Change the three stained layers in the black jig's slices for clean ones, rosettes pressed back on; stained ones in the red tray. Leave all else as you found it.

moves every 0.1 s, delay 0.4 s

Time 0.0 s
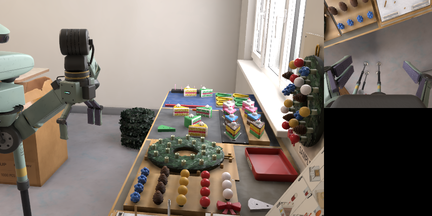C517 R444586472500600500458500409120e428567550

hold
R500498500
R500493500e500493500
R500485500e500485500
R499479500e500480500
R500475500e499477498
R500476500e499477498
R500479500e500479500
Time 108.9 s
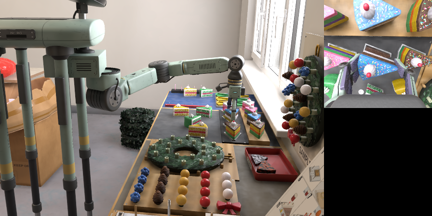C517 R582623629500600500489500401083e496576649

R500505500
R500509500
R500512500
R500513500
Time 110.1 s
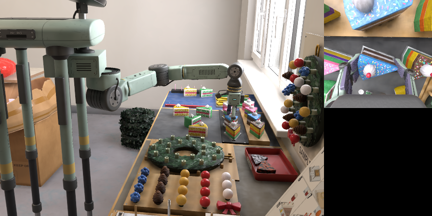C517 R583631629500600500489500401083e495580650

hold
hold
R500498500
R500496500
R500490500
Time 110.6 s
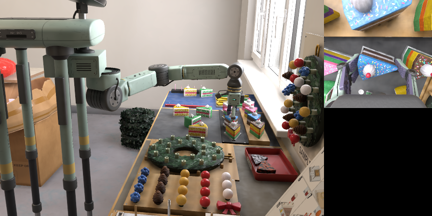C517 R583631629500600500488500401091e495580650

R500482500
R500479500
R500482501
R500490505500500500460
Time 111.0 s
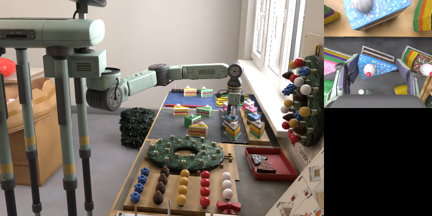C517 R583631629500600500488500401091e495579650

R500495509500500500460
R500498510500500500460
R500500507500500500460
R500501505500500500460
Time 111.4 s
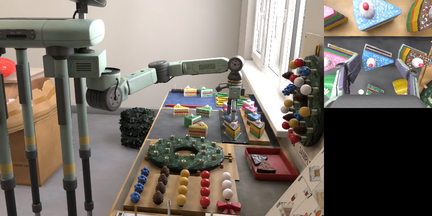C517 R583623629500600500488500401091e495576649

R500500502500499500460
hold
R500500500
R500500500500501500469
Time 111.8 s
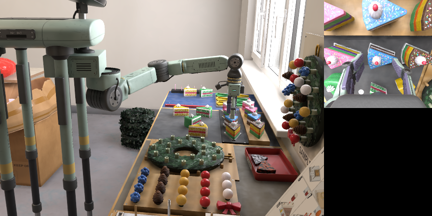C517 R583621632500600500488500401070e495575649

hold
R500500500
hold
hold
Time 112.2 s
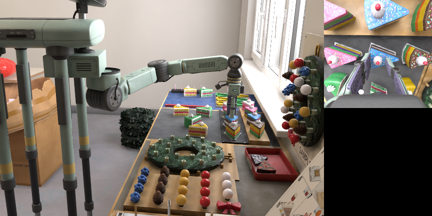C517 R583622633500600500489500401034e495575649

hold
R500502500
R500504500
R500507500
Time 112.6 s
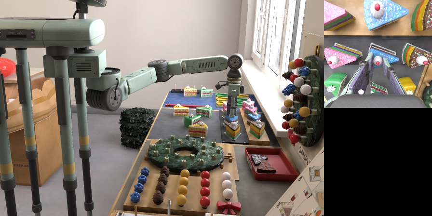C517 R583622633500600500488500401022e495575649

R500510500
R500511500
R500511500
R500509500
R500506500
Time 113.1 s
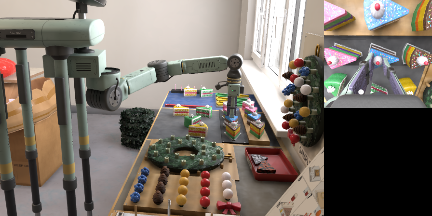C517 R583622633501600500488500401022e495575650

R500502500
R500499500
R500497500
hold
R500498500
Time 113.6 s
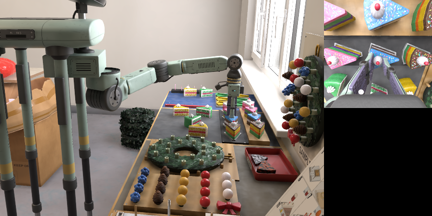C517 R583622633501600500488500401022e495575650

hold
R500500500
R500502500
R500503500
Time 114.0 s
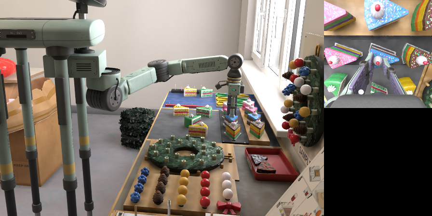C517 R583621633500600500488500401022e495575649

hold
hold
hold
R500499500
R500498500
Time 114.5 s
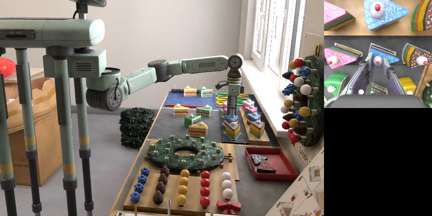C517 R583622633500600500488500401022e495575649

R500497500
hold
hold
hold
hold
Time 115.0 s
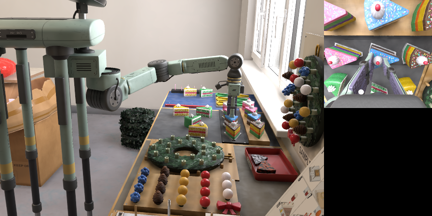C517 R583621633500600500488500401022e495575649

hold
R500502500
R500503500
hold
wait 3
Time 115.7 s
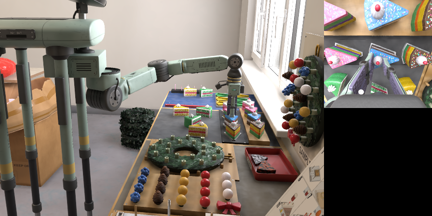C517 R583621633500600500488500401022e495575649

R500501500500500500510
R500501500500500500509
hold
hold
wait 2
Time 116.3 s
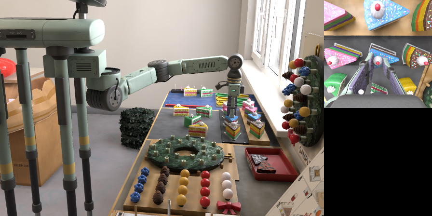C517 R583622633500600500488500401024e495575649

R500495500
R499488500
R499475500
R497464500500500500540
R488457501501500500540
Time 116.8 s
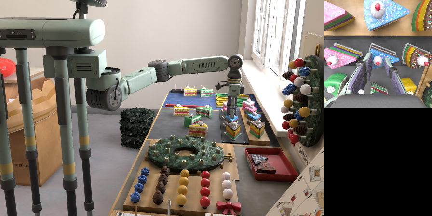C517 R583622633500600500488500401032e495575649

R476457503500500500540
R463466506500499500540
R457478506500500500540
R463490505500500501540
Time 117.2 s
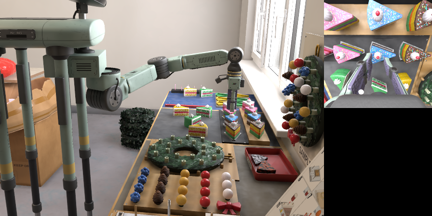C517 R582612633500600500488500401032e495570648

R473497504500500501540
R485501502499500501540
R495501501499500501540
R500501500500500501533
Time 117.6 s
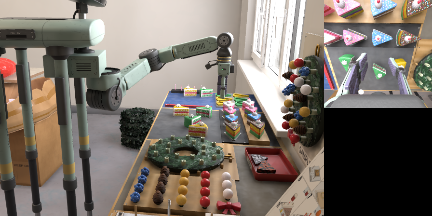C517 R568597635501600500488501401061e483563654

hold
hold
hold
R500500500
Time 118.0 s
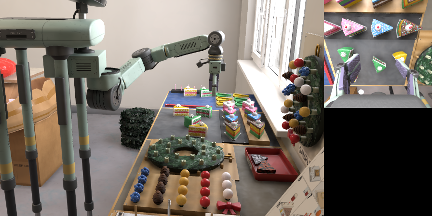C517 R560596636500600500488500401096e477563657

hold
hold
hold
hold
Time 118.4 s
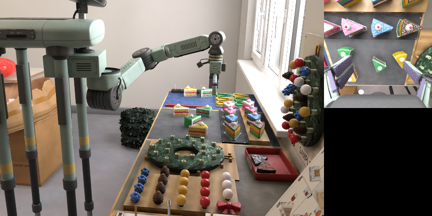C517 R560596636500600500488500401120e477563657

hold
hold
hold
hold
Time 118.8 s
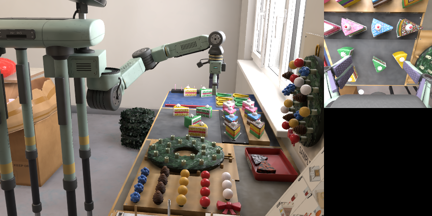C517 R560596636500600500488500401120e477563657

hold
hold
hold
hold
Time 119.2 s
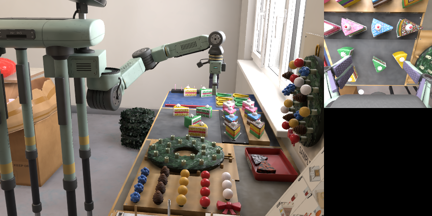C517 R560596636500600500488500401120e477563657

done
